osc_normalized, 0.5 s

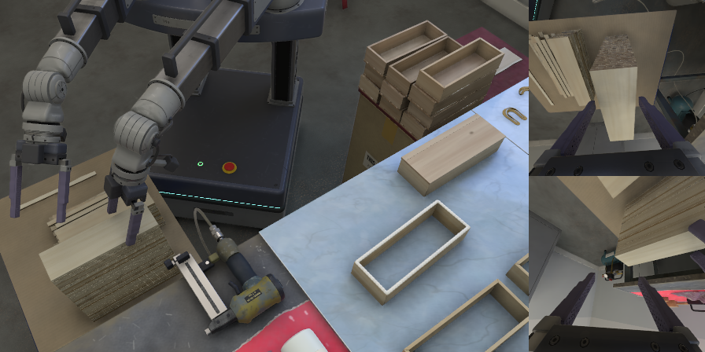R 757 -183 293, 74 3 -67, -4 100 0, 80. L 716 -47 228, 23 -25 -94, 73 68 0, 80. Camera 1214 327 1113, -60 -10 -80, -16 99 0

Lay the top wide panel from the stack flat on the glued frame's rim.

[0.001, 0.005, -0.003, 0.000, 0.000, 0.000, -1.00, -0.002, -0.002, 0.003, 0.003, 0.002, 0.000, -0.47]
